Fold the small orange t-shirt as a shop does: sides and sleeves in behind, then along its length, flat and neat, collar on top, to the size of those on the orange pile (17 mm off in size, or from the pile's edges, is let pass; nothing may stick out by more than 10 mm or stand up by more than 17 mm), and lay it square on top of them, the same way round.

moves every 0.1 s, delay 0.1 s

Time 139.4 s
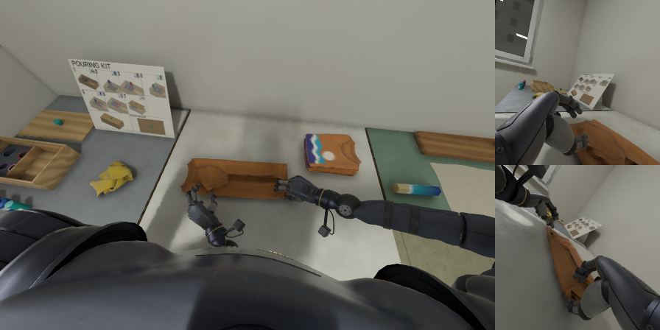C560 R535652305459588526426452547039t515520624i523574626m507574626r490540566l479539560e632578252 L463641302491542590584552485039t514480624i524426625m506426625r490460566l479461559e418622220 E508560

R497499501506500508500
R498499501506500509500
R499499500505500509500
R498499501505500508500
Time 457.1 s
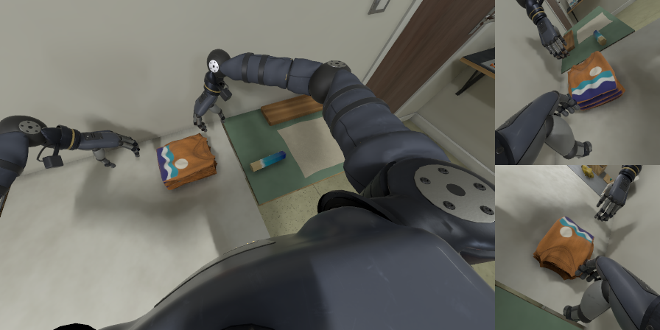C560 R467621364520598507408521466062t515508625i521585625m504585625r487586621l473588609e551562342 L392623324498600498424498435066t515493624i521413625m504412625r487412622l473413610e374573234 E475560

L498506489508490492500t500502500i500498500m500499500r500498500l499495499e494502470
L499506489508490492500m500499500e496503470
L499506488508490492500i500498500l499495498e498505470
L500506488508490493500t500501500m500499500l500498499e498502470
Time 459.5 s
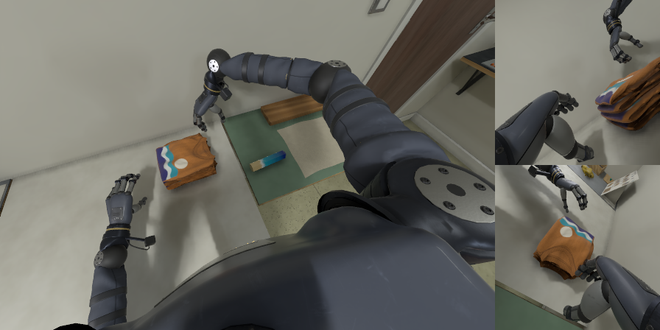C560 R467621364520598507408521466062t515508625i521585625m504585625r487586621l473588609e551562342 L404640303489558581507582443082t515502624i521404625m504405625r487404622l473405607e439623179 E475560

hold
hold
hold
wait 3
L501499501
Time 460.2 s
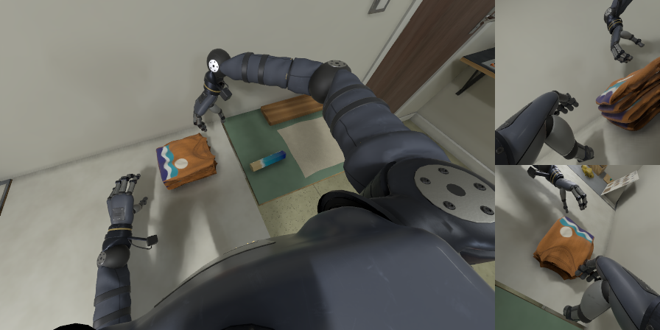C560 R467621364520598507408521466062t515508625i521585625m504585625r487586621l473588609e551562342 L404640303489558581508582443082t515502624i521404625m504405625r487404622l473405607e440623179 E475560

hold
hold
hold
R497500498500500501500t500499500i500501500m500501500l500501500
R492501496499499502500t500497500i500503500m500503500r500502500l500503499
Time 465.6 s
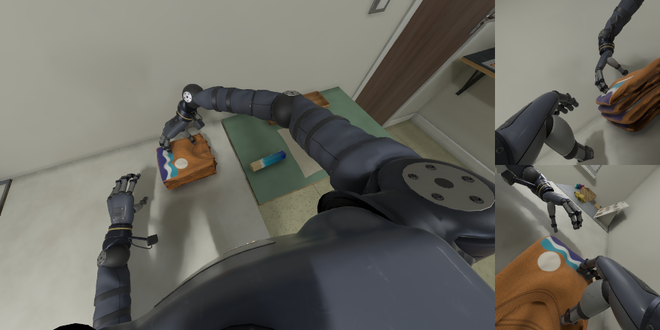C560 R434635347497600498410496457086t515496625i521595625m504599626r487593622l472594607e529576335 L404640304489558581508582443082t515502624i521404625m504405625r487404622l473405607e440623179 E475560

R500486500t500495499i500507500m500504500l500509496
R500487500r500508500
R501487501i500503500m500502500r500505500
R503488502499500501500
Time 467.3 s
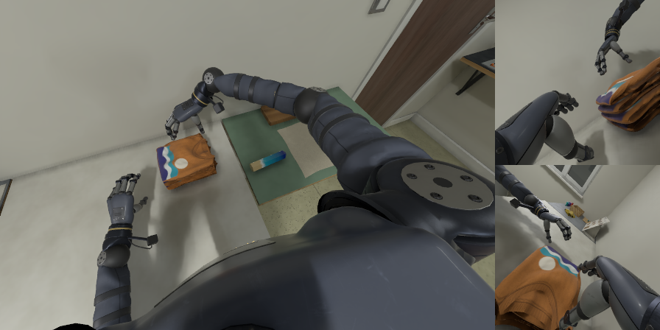C560 R443622352481598491412479458096t515491624i521602626m504603625r487604622l472603603e544576338 L404640304489558581508582443082t515502624i521404625m504405625r487404622l473405607e440623179 E475560

Rt555549490i503525487m500521496r499512496l498504498
Rt555576470i505536476m500535489r497527488l494507496
Rt522587454i505533474m500539480r496530484l491513490
Rt488570458r497523485l491514487
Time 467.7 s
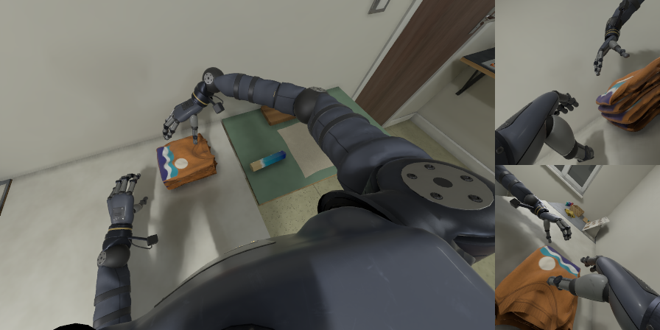C560 R443622352481598491412479458067t576548608i524629612m504631619r485623615l468608600e544576338 L404640304489558581508582443082t515502624i521404625m504405625r487404622l473405607e440623179 E475560

Ri501509491m501514489r498512491l493513486
Rt486516489i500503496m501506494r499509492l496509490
Rt493505497i500503496r499506494
R502500500i500502497
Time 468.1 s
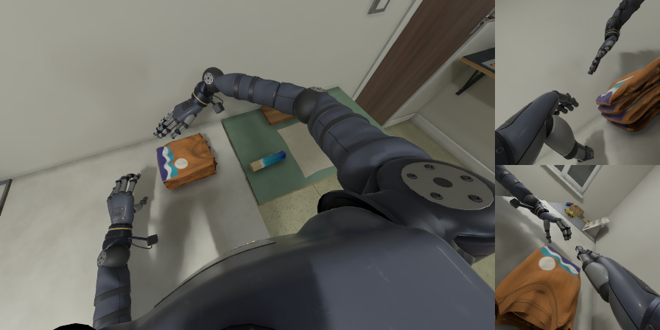C560 R443622352481598491412479458029t558603574i526642600m505653603r483642601l461620589e544576338 L404640304489558581508582443082t515502624i521404625m504405625r487404622l473405607e440623179 E475560

R505500502500500498500t497501501
R510501504500500496500
R516502507501500494500
R520503508501499492500
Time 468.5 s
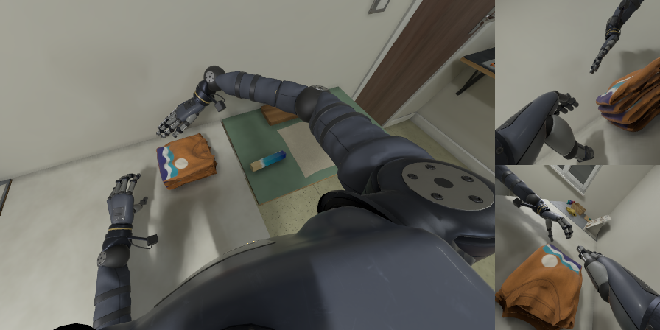C560 R447622354485599491411483458028t556604574i526641600m505654602r482645598l461620589e545575338 L404640304489558581508582443082t515502624i521404625m504405625r487404622l473405607e440623179 E475560

R521504509501499492500t501500500
R521505509501500492500
R519506508501500492500
R517507508501500493500
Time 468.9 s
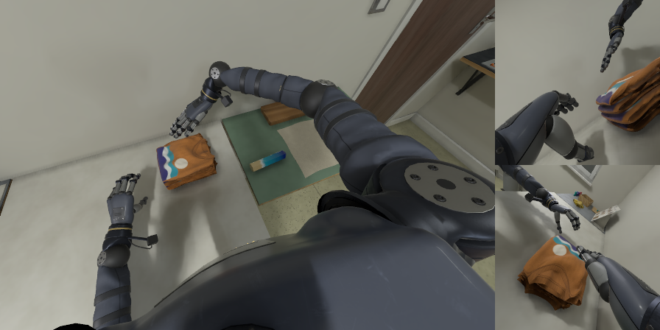C560 R456624358497600493410495457029t557603574i526641600m505654602r482645598l461620589e548572339 L404640304489558581508582443082t515502624i521404625m504405625r487404622l473405607e440623179 E475560

R515508507500500494500t498501500
R514509507500499494500
R513510507500499494500
R512512505499500495500t501500500
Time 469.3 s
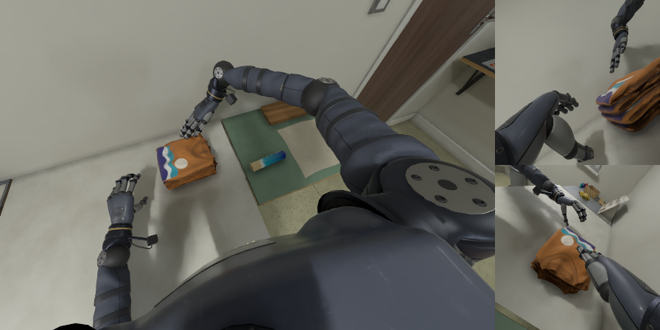C560 R463628361507600494410504456028t555604574i526641600m505654602r482645598l461620589e548571339 L404640304489558581508582443082t515502624i521404625m504405625r487404622l473405607e440623179 E475560

R510513505499500496500
R507514503500499496500
R503513502t499500500
R501512501t498501500
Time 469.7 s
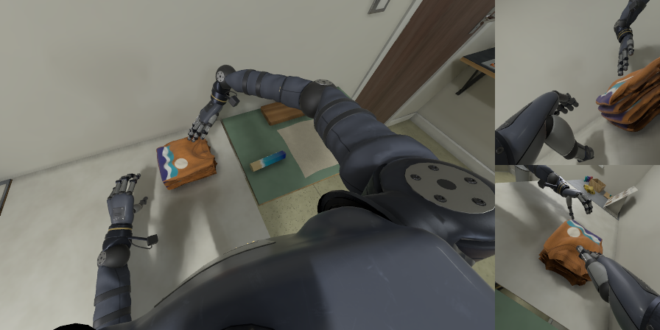C560 R467634363513599493411509456029t557603574i526641600m505654602r482645598l461620589e547572339 L404640304489558581508582443082t515502624i521404625m504405625r487404622l473405607e440623179 E475560

R501512500t498501500
R501511499t500501500
R500509500t499500500
R500507500t501500500
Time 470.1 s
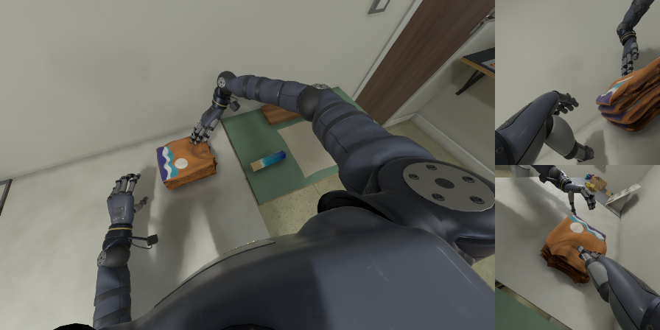C560 R468639363513599493411509456028t556604574i526641600m505654602r482645598l461620589e546574338 L404640304489558581508582443082t515502624i521404625m504405625r487404622l473405607e440623179 E475560

R500504500t499500500
R500502500
hold
hold
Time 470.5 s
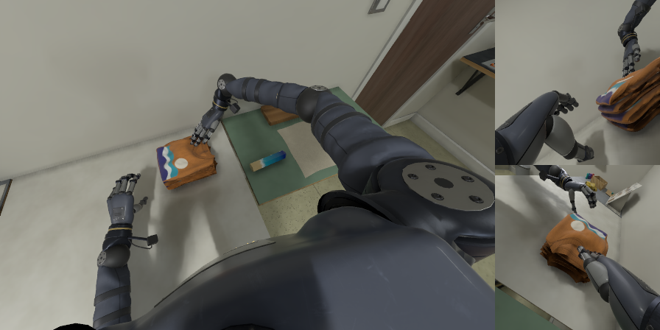C560 R468641363513599493411509456028t555604574i526641600m505654602r482645598l461620589e546575338 L404640304489558581508582443082t515502624i521404625m504405625r487404622l473405607e440623179 E475560

Rt501500500
hold
hold
R501500501l499502497
R502500502
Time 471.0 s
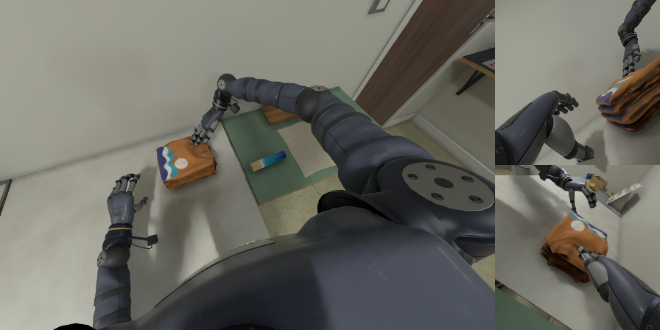C560 R468641363513599493411509456028t556604574i526641600m505654602r482645598l461620588e546575338 L404640304489558581508582443082t515502624i521404625m504405625r487404622l473405607e440623179 E475560

R502500503
R503500503
R503500503
R503500503
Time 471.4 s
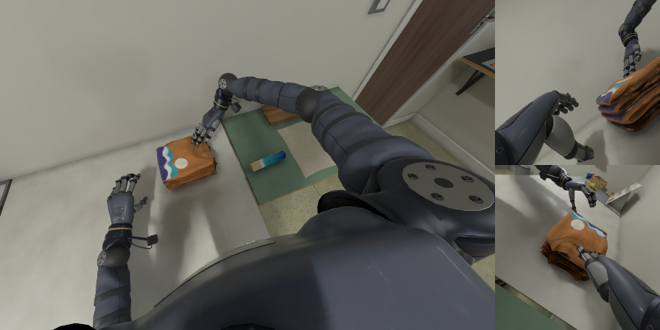C560 R469641364513599493411509456028t556604574i526641600m505654602r482645598l460620589e546575338 L404640304489558581508582443082t515502624i521404625m504405625r487404622l473405607e440623179 E475560

R502500503
R502500503
R501500503
R501500502
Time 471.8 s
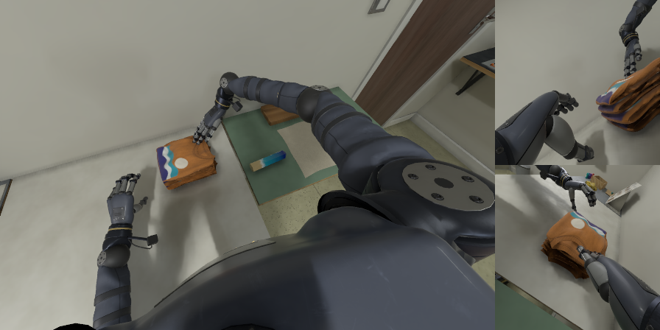C560 R470641366513599493411509456028t556604574i526641600m505654602r482645598l460620589e546575338 L404640304489558581508582443082t515502624i521404625m504405625r487404622l473405607e440623179 E475560

hold
hold
R501500501
R502500502
R503500502
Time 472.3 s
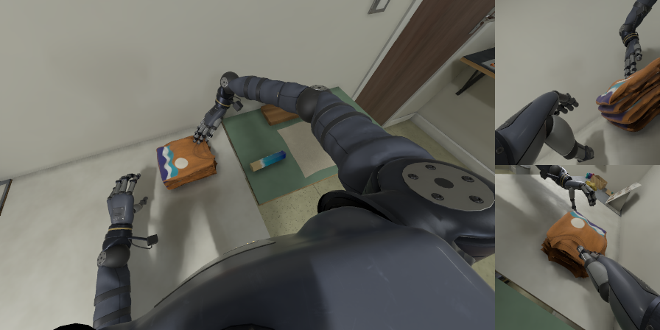C560 R470641366513599493411509456028t556604574i526641600m505654602r482645598l460620589e546575338 L404640304489558581508582443082t515502624i521404625m504405625r487404622l473405607e440623179 E475560

R503500502
R503500502
hold
R501500501
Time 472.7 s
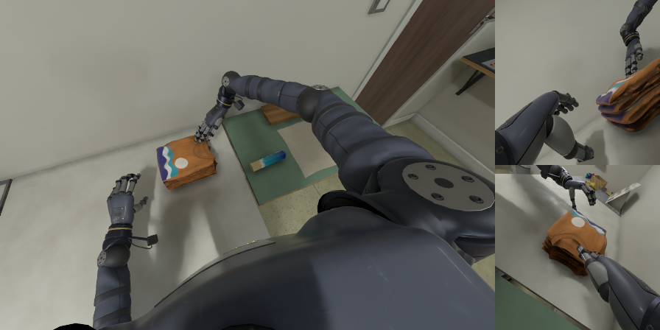C560 R471641367513599493411509456028t556604574i526641600m505654602r482645597l460620589e546575338 L404640304489558581508582443082t515502624i521404625m504405625r487404622l473405607e440623179 E475560

R501500500
hold
hold
R500498500
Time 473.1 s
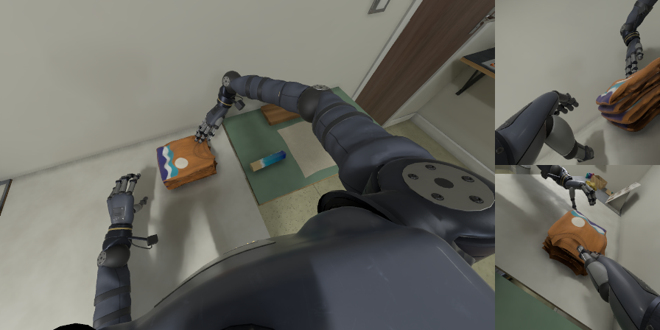C560 R472641367513599493411509456028t556604574i526641600m505654602r482645597l460620589e546575338 L404640304489558581508582443082t515502624i521404625m504405625r487404622l473405607e440623179 E475560

R500496500
R500494500
R500492500
R500489500499500501500
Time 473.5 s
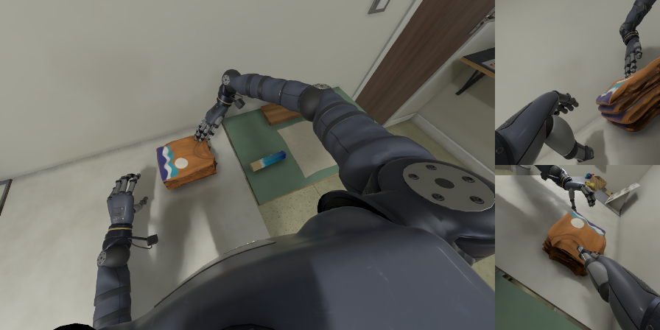C560 R472638367513599493411509456028t556604574i526641600m505654602r482645598l460620589e547574339 L404640304489558581508582443082t515502624i521404625m504405625r487404622l473405607e440623179 E475560

R499488499
R498489498499501501500
R497489497499501502500
R492489492499500503500
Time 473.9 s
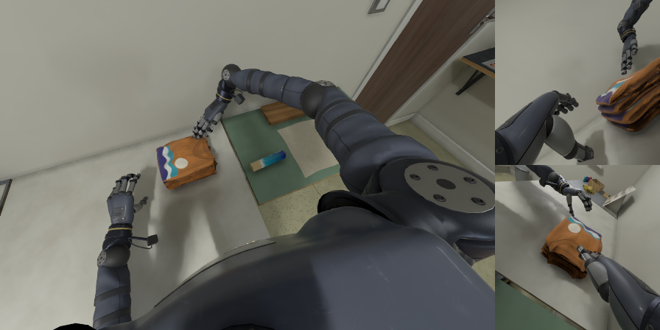C560 R471634367512599492410507457028t556604574i526641600m505654602r482645598l460620589e548572339 L404640304489558581508582443082t515502624i521404625m504405625r487404622l473405607e440623179 E475560

R486490487499500504500
R483494485498501504500
R483500485498501503500
R484503485498500503500
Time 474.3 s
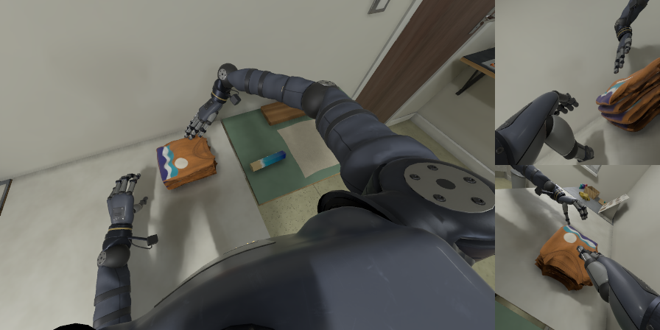C560 R464631360506599489410500457028t556604574i526641600m505654602r482645598l460620589e548573339 L404640304489558581508582443082t515502624i521404625m504405625r487404622l473405607e440623179 E475560

R485504486498500504500
R484504485498501504500
R483504484498501504500
R484505484499500504500
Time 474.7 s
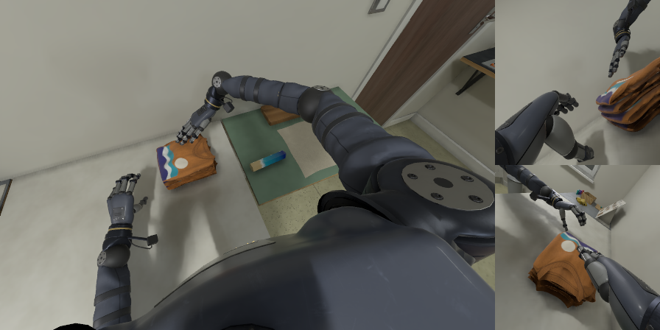C560 R457632354501599486409495458028t556604574i526641600m505654602r482645598l460620589e547575338 L404640304489558581508582443082t515502624i521404625m504405625r487404622l473405607e440623179 E475560

R485505486499500503500
R489503489499500502500
R493502493499500502500
R497501497
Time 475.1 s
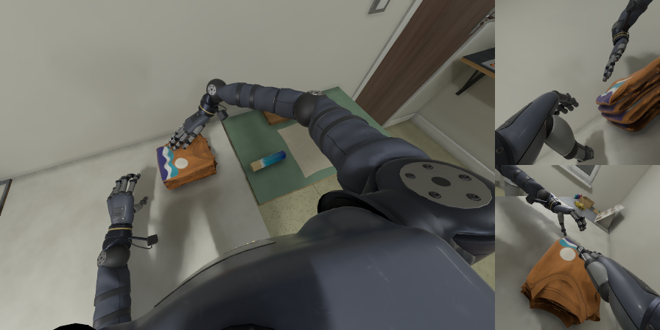C560 R452634349497599485410490458028t556604574i526641600m505654602r482645598l460620589e545578337 L404640304489558581508582443082t515502624i521404625m504405625r487404622l473405607e440623179 E475560

hold
R500500500
hold
R500501500
R500503500500501501500
R499506499
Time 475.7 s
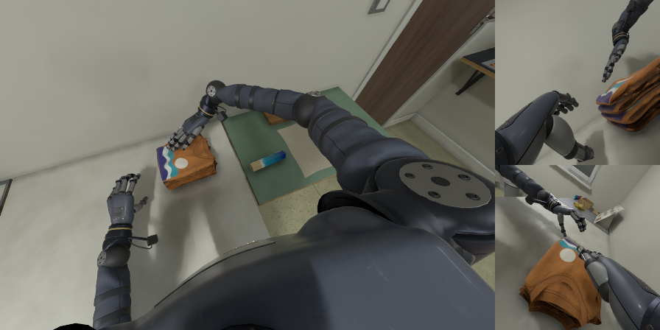C560 R451634348496599484410489458028t556604574i526641600m505654602r482645598l460620589e544579337 L404640304489558581508582443082t515502624i521404625m504405625r487404622l473405607e440623179 E475560

R498510499499500502500
R498513499498500503500
R498515499498501504500
R498514499498501504500
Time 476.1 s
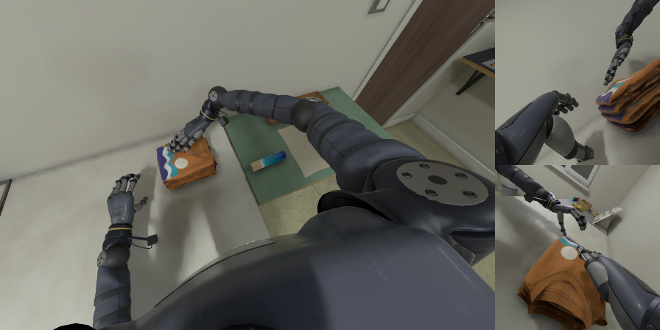C560 R450639348492598482410485459028t556604574i526641600m505654602r482645598l460620589e544582335 L404640304489558581508582443082t515502624i521404625m504405625r487404622l473405607e440623179 E475560

R499513499498500504500
R500512499499500503500
R500512499499500503500
R501511500499501503500
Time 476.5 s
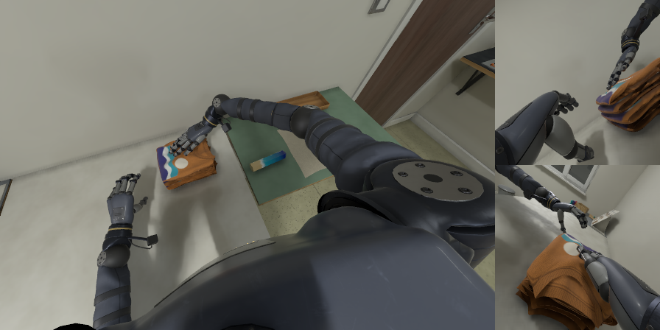C560 R449645347487597480411479460028t556604574i526641600m505654602r482645598l460620589e543586333 L404640304489558581508582443082t515502624i521404625m504405625r487404622l473405607e440623179 E475560

R503509501499501502500
R504505502
R504502502500500501500i501503496l500503496
R505501502i501504495l500503495
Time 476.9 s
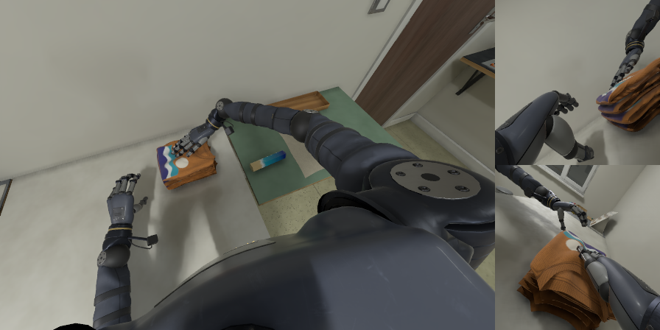C560 R450648348483596479411476461029t556604574i526642600m505654602r482645597l460620588e544589332 L404640304489558581508582443082t515502624i521404625m504405625r487404622l473405607e440623179 E475560

R507501503i501504494l500504495
R507500503i501504494l499503494
R507500504i500502497l499502497
R508500504m499499501l499500500
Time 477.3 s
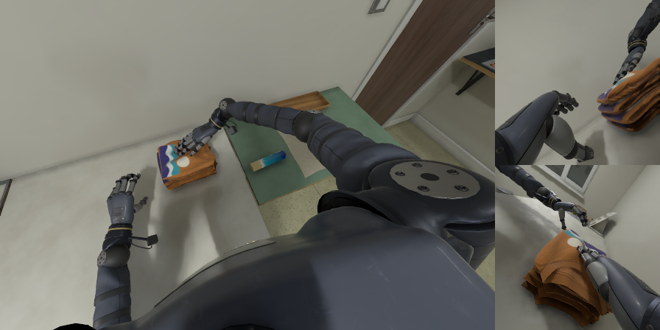C560 R453648349483596479411476461030t556604574i527644597m505654601r482645597l460623586e546589332 L404640304489558581508582443082t515502624i521404625m504405625r487404622l473405607e440623179 E475560

R507500503
R504500502i500502498l500501498
Rl500501499
Ri500502497
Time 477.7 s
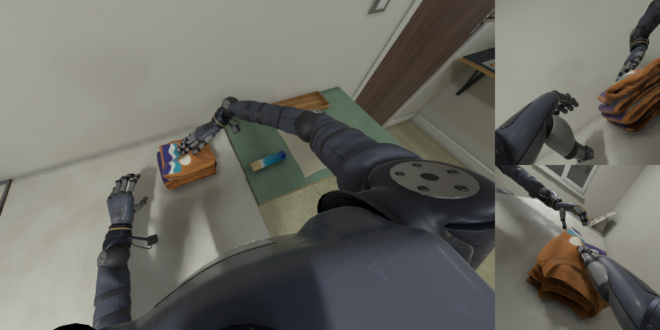C560 R455648350483596479411476461030t556604574i527644597m504653602r482645597l460622586e548589332 L404640304489558581508582443082t515502624i521404625m504405625r487404622l473405607e440623179 E475560

Rr500499501
Ri500499501
Rl500500499
Ri500498502
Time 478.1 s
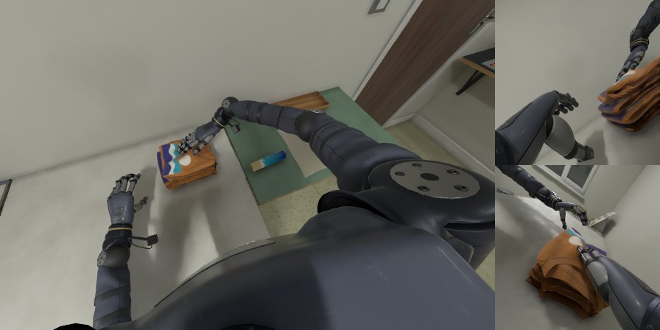C560 R455648350483596479411476461030t556604574i527645595m504653602r482645597l460623585e548589332 L404640304489558581508582443082t515502624i521404625m504405625r487404622l473405607e440623179 E475560

Ri500499501
R499500499l500499500
R497501498
R496501498
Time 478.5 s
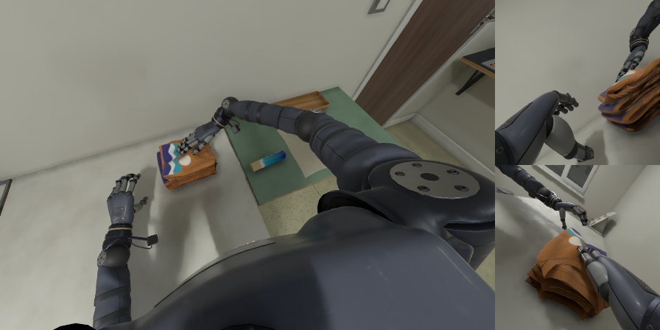C560 R455648350483596479411476461029t556604574i527644596m504653602r482645597l461620589e548589332 L404640304489558581508582443082t515502624i521404625m504405625r487404622l473405607e440623179 E475560

R497501498l499504495
R497500498l499504494
R496500498l499504494
R496500498
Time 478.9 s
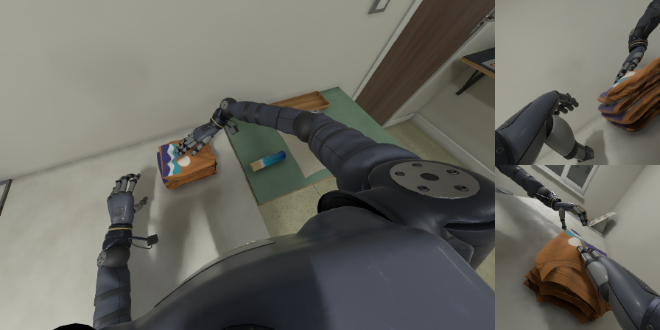C560 R453648349483596479411476461029t556604574i527644597m504653602r482645597l460621587e547589332 L404640304489558581508582443082t515502624i521404625m504405625r487404622l473405607e440623179 E475560

R496500498l500502497
R496500498l500499500
R497501498
R497501498
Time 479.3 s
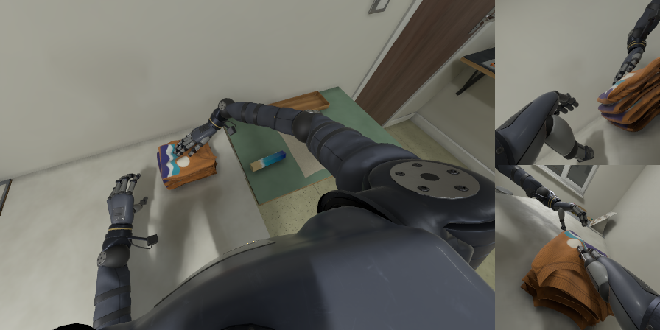C560 R451648348483596479411476461029t556604574i527644597m504653602r482645598l461619590e545589332 L404640304489558581508582443082t515502624i521404625m504405625r487404622l473405607e440623179 E475560

R496500498l499504495
R496500498l499505493
R497500499l499505493
R498500499l499504494
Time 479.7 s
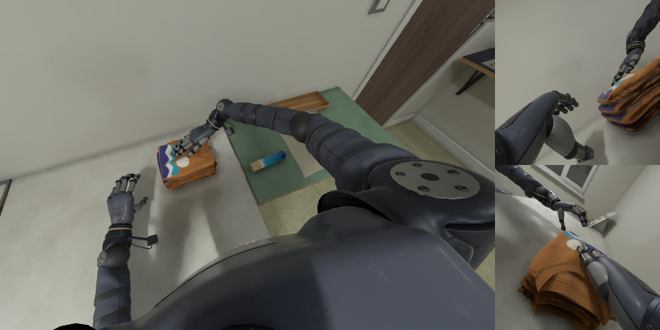C560 R450648347483596479411476461029t556604574i527644597m504653602r482645598l460621587e544589332 L404640304489558581508582443082t515502624i521404625m504405625r487404622l473405607e440623179 E475560

Rl500501498
Rl500500499
Rl500501499
Rl500499500
Rl500500499
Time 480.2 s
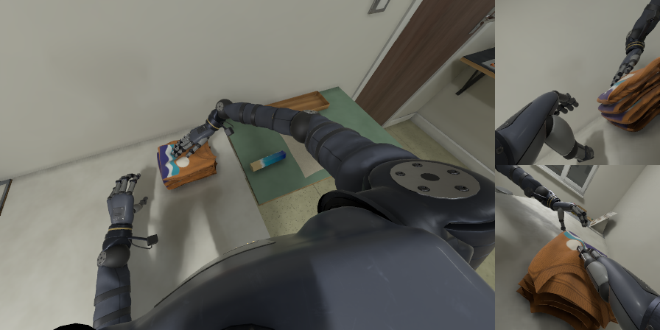C560 R450648347483596479411476461029t556604574i527644597m504653602r482645598l460622587e544589332 L404640304489558581508582443082t515502624i521404625m504405625r487404622l473405607e440623179 E475560

R500501500501500499500l500501498
R500501501502500498500
R500500501502499498500
hold
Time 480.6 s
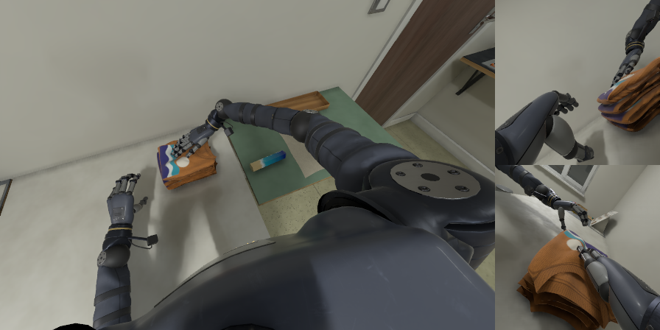C560 R450648347484597481411478461029t556604574i527644597m504653602r482645598l460622585e544589332 L404640304489558581508582443082t515502624i521404625m504405625r487404622l473405607e440623179 E475560

R499501499501500499500r500500499
R498501499
R498500498m501500500
R497500497r500501500
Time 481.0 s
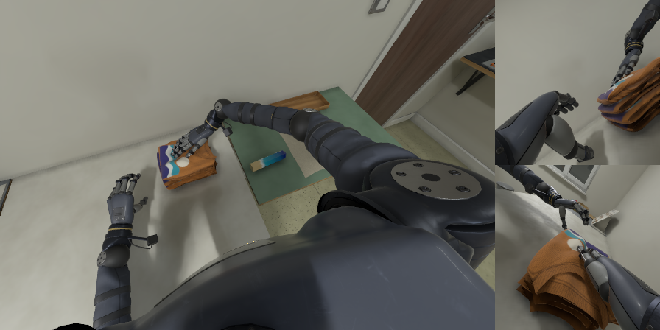C560 R449648347485597482411479460029t556604574i527644597m504653602r482644597l460623585e543588332 L404640304489558581508582443082t515502624i521404625m504405625r487404622l473405607e440623179 E475560

R496501497r500500501
R495501497r500500501
R496500497
R497500498
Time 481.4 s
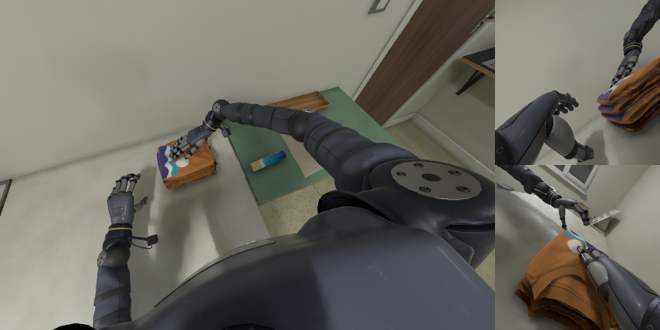C560 R448649346485597482411479460029t556604574i527644597m505653602r482645597l460623585e542588332 L404640304489558581508582443082t515502624i521404625m504405625r487404622l473405607e440623179 E475560

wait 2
Rm499500500r500499501
hold
R499500499
R498500499r500499500
